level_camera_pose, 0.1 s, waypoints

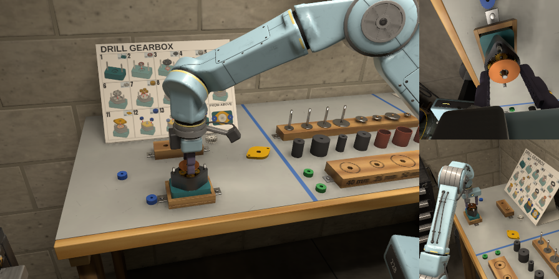R -37 407 581, 0 100 0, -21 0 98, 46. Base. Camera 506, 1 50 87, 100 -1 0
R491602395500600500479500598046 B500500500

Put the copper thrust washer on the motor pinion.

R491604395501600500478500598036
